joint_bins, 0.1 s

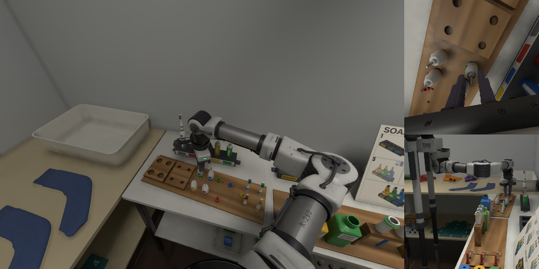R joints 42 90 -92 111 -91 88 -48, 693 108 871, 0 0 -100, 89 45 0, 22. Torso joints 626. Base. Camera 253 16 1427, 75 15 -65, 19 -98 0

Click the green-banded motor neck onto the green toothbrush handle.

128 128 128 128 128 128 128 52 128 128 128 128
